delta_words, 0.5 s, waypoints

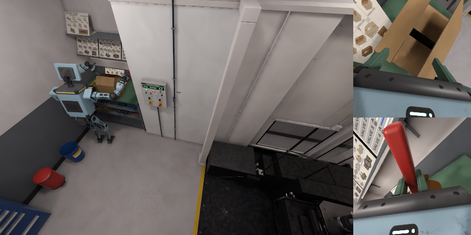R -820 1280 2071, 5 14 99, 78 62 -13, 22. L -1323 1298 2155, 55 83 10, 18 0 -98, 110. Base. Camera 2589, 0 75 66, 100 0 0

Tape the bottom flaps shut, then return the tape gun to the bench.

R left 2 up 3 near 1 tipleft 1 close 22 L down 2 near 2 tipaway 0 B500500500
